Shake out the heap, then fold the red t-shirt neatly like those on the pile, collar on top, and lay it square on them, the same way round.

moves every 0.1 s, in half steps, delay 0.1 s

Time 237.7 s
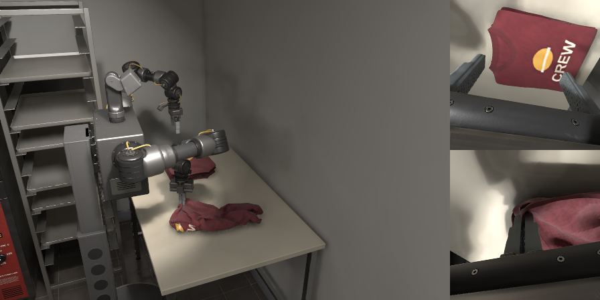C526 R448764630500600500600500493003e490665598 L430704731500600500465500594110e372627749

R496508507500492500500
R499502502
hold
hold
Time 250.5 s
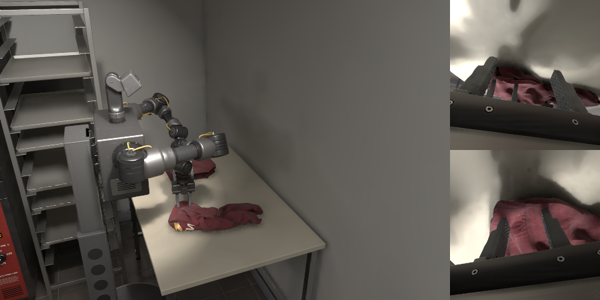C526 R449766631500600499596500527048e490668597 L447760668515582445597500526080e404672750

hold
hold
hold
hold
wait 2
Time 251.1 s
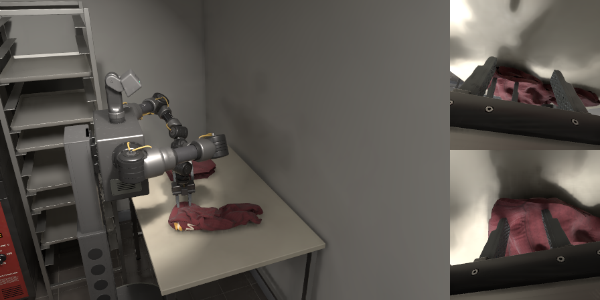C526 R449767631500600500596500526048e490669597 L447760668515582445597500526080e404672750

hold
R500500500500500500495
hold
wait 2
R500500500500500500493
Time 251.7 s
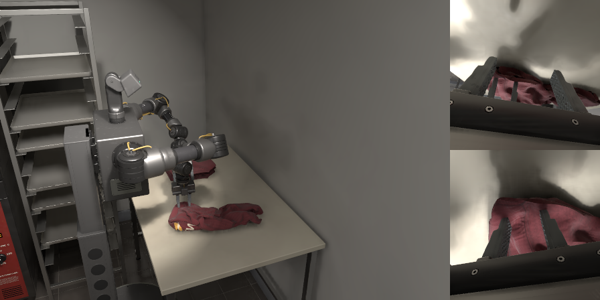C526 R450767631500600500596500526043e490669597 L447760668515582445597500526080e404672750

hold
hold
R499502498
R499502498500500500493
hold
